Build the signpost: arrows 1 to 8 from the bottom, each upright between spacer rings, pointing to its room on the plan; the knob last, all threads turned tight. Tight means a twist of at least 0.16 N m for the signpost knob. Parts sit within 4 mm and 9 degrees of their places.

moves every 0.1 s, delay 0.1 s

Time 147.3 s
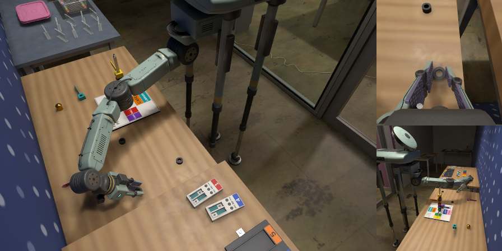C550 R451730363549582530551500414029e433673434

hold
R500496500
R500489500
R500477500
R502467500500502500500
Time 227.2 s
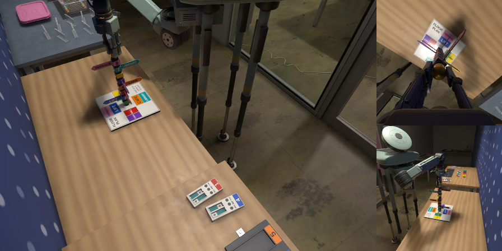C550 R421655484500600500413500550030e420618572

R500500500500557500500e499501499
R500500500500558500500e499500500
R500500500500558500500e502497501
R500500500500558500500e501499500
R500500500500557500500e501500500
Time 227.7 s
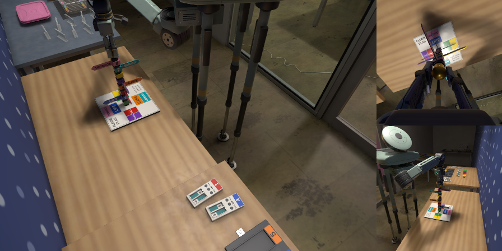C550 R421655485500600500495500600030e419618572

R500500500500558500500e500500500
R500500500500558500500e502497501
R500500500500558500500e507492503
R500500500500545500500
R500500500500524500500
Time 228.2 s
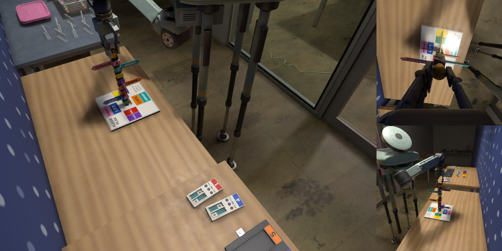C550 R421655484500600500582500558030e421617572

hold
hold
hold
R500500500500500500510
hold
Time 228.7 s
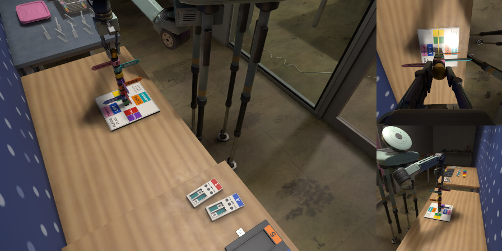C550 R421655484500600500588500547030e423614572

hold
hold
R500500500500488500500
R500500500500466500500
R500500500500450500500
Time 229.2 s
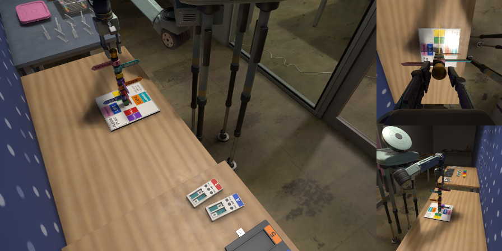C550 R422655485500600500582500557040e422615572

R500500500500444500500
R500500500500442500500e482523490
R500501500500443500500e494508496
R500500500501444500500e502496501
R500500500500443500500e500500500
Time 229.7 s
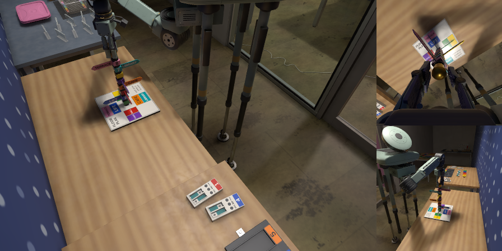C550 R422655485500600500499500600040e412627568

R500500500500442500500e497504498
R500500500500443500500e498503499
R500500500500443500500e501498500
R500500500500442500500e502497501
R500500500500443500500e502497501
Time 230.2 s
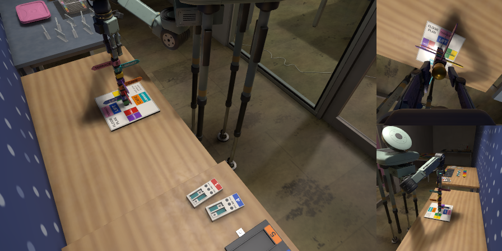C550 R421655485500600500415500552040e412628568

R500500500500443500500e500500499
R500500499500443500500e501498501
R500500499500443500500e499501499
R500500500500444500500e498502499
R500500500500443500500e498503499
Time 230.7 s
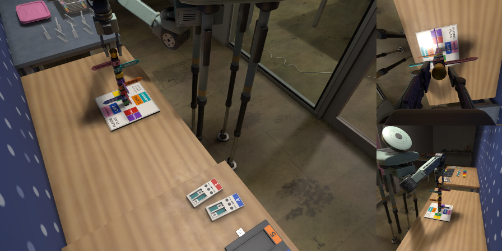C550 R421655484500600500410500456040e413627568

R500500500500443500500e501498501
R500500500500442500500e501499502
R500500500499443500500e502498502
R500500500499443500500e499502500
R500500500500443500500e499501499
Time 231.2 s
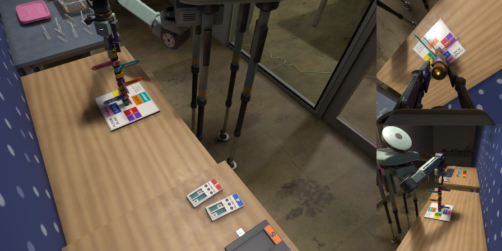C550 R421655484500600500488500401040e412627568

R500500500500442500500e500500500
R500500500500442500500e501499501
R501500500500443500500e499501500
R501500500500455500500e500499500
R500500500500476500500
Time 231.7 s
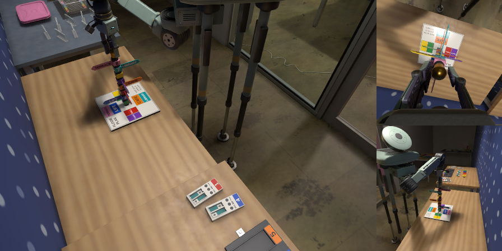C550 R422655484500600500577500436040e412628568

hold
hold
R500500500500500500483
hold
hold
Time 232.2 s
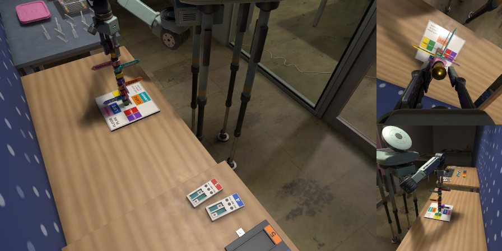C550 R422655484500600500584500446039e412627568

hold
hold
hold
hold
R500500500500500500490
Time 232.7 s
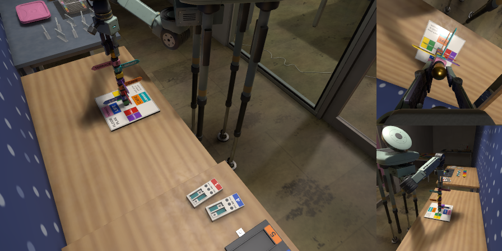C550 R422655484500600500584500446030e412628568

R500500500500512500500e507491505
R500500500500533500500e518477510
R500500500500550500500
R500500500500557500500e516481507
R500500500500558500500e506493502
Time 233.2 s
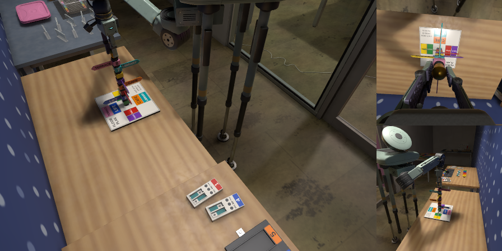C550 R422655484500600500549500413030e418620571

R500500500500557500500e501499500
R500500500500558500500e498502499
R500500500500557500500e500499500
R500500500500557500500e500500499
R500500500500558500500e502497500
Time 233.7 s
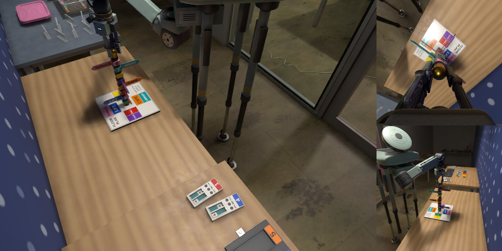C550 R421655484500600500453500412030e419619572

R500500500500558500500e501499500
R500500500500558500500e500499500
R500500500500556500500e499501499
R500500500500557500500e498502499
R500500500500557499500e501499500
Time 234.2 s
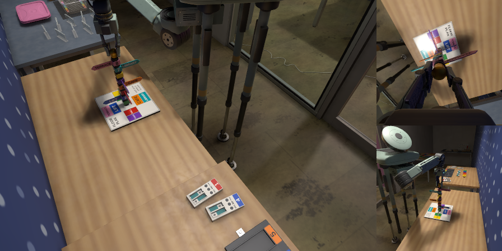C550 R421655484500600500400500493030e419618572

R500500500500557499500e500500500
R500500500500558500500e502498500
R500500500500557499500e500500500
R501500500500558499500e500500500
R501500500500558500500e500500500
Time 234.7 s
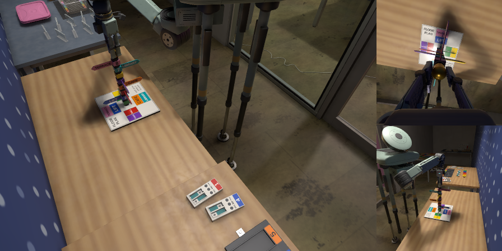C550 R421655484500600500441500580030e420618572

R501500500500558500500e499502500
R501500500500558500500e496505499
R501500500500557500500e499501500
R501500500500558500500e499501500
R501500500500557500500e504496502
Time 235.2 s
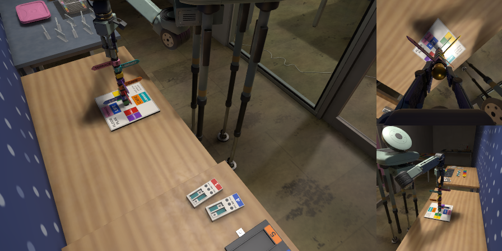C550 R421655485500600500536500593030e419619571

R500500500500558500500
R500500500500546500500e513485504
R500500500500525500500
hold
hold
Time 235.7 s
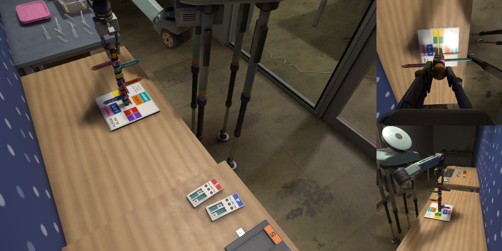C550 R421655485500600500589500546030e423614573

R500500500500500500510
hold
hold
hold
R500500500500496500500
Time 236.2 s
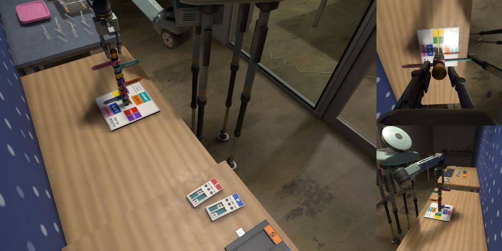C550 R421655485500600500589500546040e423614573

R500500500500478500500
R500500500500457500500
R500500500500446500500
R500500499500443500500e475532487
R500501500500445500500e488516493
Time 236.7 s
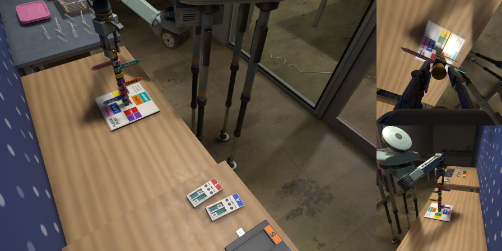C550 R421655485500600500548500588040e415623570

R500500500500444500500e497504498
R500500500500444500500e501498500
R500500500500444500500e500500499
R500500500500445500500e501498500
R500500500500444500500e500500499
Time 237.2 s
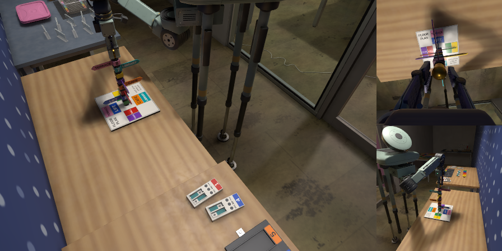C550 R421655484500600500454500589040e412628568

R500500500500444500500e501498500
R500500500500444500500e500500500
R500500500500444500500e500499500
R500500500500443500500e499501499
R500500500500443500500e501498501
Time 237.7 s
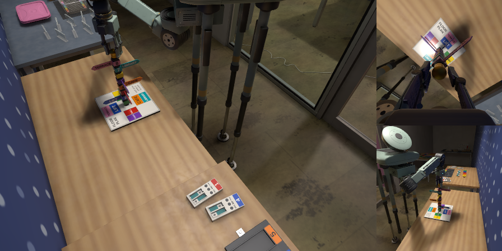C550 R421655484500600500401500511040e412627568

R500500500500443500500e500500500
R500500500500444500500e498502499
R500500499499444500500e499502499
R500500499499444500500e502498501
R501500500500443501500e502498501
